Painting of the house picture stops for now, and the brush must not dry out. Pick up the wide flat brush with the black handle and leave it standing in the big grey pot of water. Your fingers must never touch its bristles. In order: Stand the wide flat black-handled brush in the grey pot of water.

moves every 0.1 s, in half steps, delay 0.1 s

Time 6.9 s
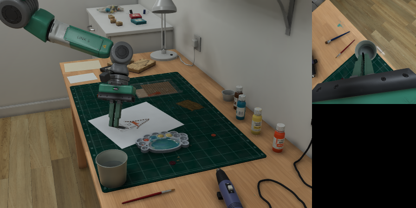C526 R466649507489584446402500520005e395562541

R481454416482500503500
R480448403476500504500
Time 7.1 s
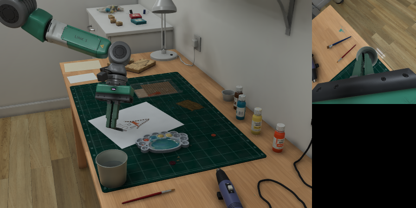C526 R465646500488581443402500520005e394561540

R478454395471500506500e493498493
R479488405470500507500
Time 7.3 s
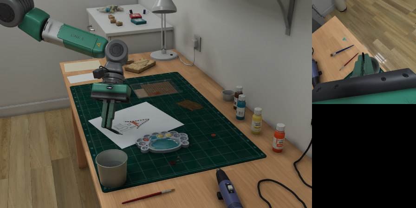C526 R463641490487576437402500520005e392561539

R482540433474500505500
R491580464482500503500
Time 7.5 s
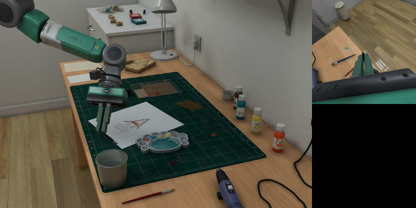C526 R460640481485569429402500520005e392561538

R498596492
R503586507
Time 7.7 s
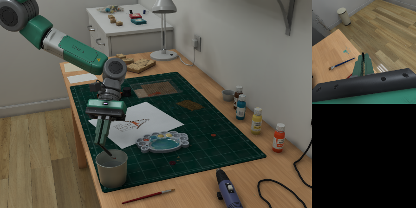C526 R460649478485564425402500520005e396563536

R503566511
R501544510
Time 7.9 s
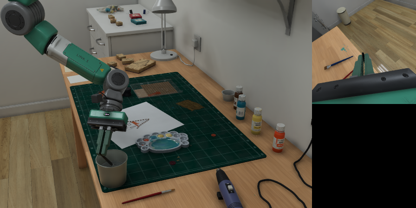C526 R460658479485564425402500520005e401566534

R500526507
R500514504
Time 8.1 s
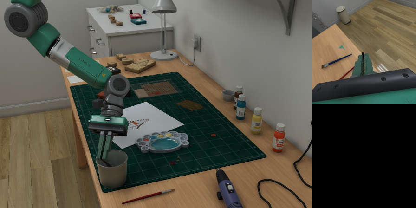C526 R460662480485565425402500520005e404567532

hold
hold
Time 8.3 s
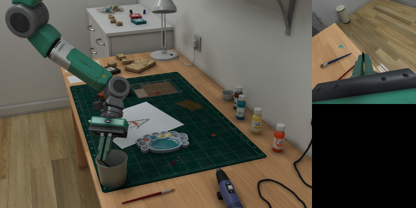C526 R460663480485565425402500520005e405567532

R500500500
hold
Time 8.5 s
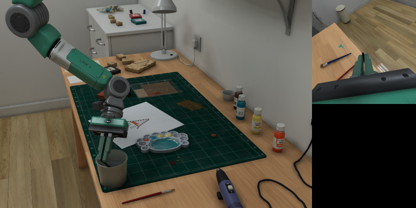C526 R460663480485565425402500520005e405567532

R500500500500500500540
R502500501500500500540
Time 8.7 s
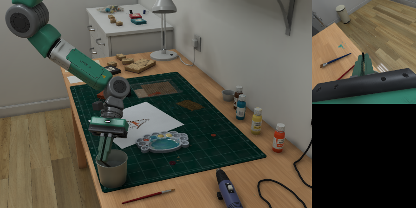C526 R460663480485565425402500520006e405567532

R501496506500500500540
R504484517500500500540
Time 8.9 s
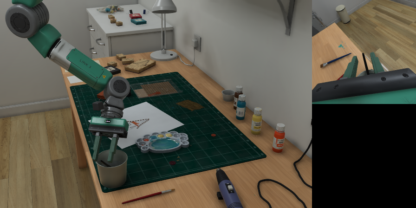C526 R460663480485565425402500520045e405567532

R505470531500500500540e487492518
R510446546500500500540
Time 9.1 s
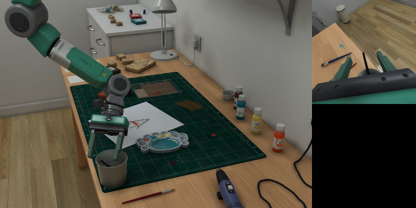C526 R461661482485565426402500520081e404567532

R512428554
R510426548
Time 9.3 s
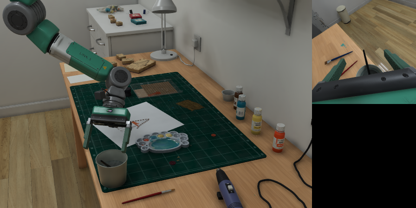C526 R462655487485565426402500520110e402566535

R507440535
R504464517
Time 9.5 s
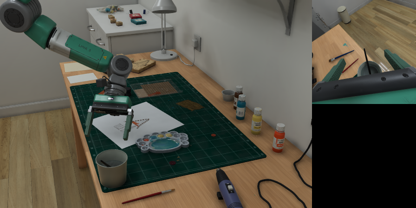C526 R463648492485565426402500520110e399564537

hold
R500498500
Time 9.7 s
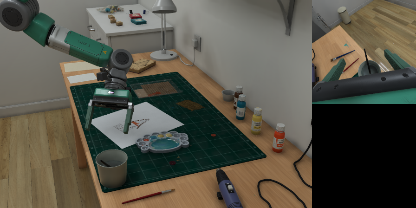C526 R463645493485565426402500520110e397563537

hold
hold
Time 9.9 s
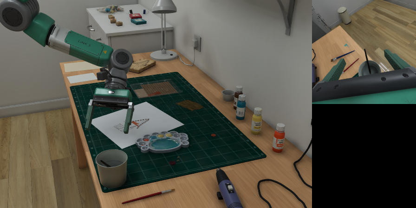C526 R463645493485565426402500520110e397563537

hold
hold
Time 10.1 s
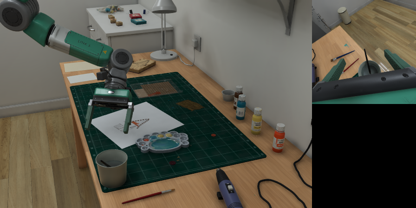C526 R463645493485565425402500520110e397563537

hold
hold
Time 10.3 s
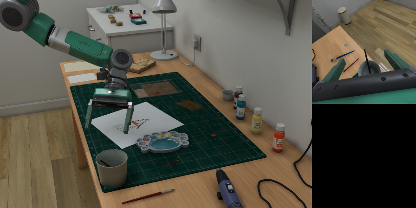C526 R463645493485565425402500520110e397563537

hold
hold
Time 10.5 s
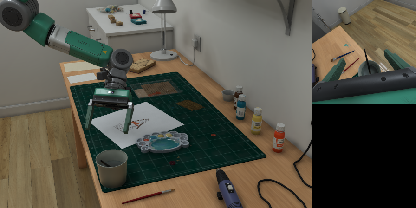C526 R463645493485565425402500520110e397563537

hold
hold
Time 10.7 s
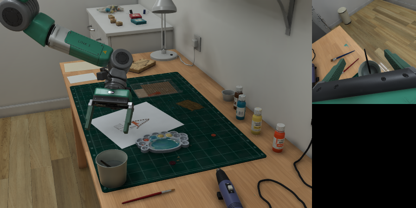C526 R463645493485565425402500520110e397563537

hold
hold
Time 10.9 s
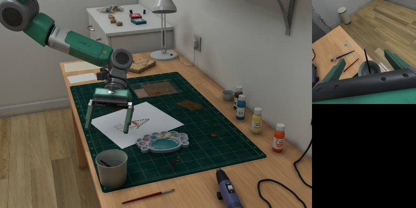C526 R463645493485565425402500520110e397563537

hold
hold
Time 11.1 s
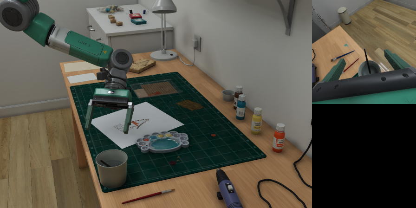C526 R463645493485565425402500520110e397563537

done
